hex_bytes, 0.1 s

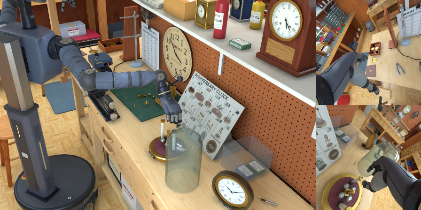R 81 910 1264, 1 100 -1, 53 -2 -85, 18, tips 15 24 124, 15 70 125, 6 44 74, -10 40 66, -22 39 59. L -582 654 2196, 0 100 0, -48 0 -88, 96, tips 15 12 123, 21 -106 124, 4 -106 125, -13 -107 122, -28 -104 102. Base. Camera 1111, 0 54 84, 100 0 0

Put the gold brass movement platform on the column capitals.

800800800800800800C6E7FD7C580D80184C80D8027FD83B800800800800800800800800800800800800000800800800800800800800800800800800800800800800800800800
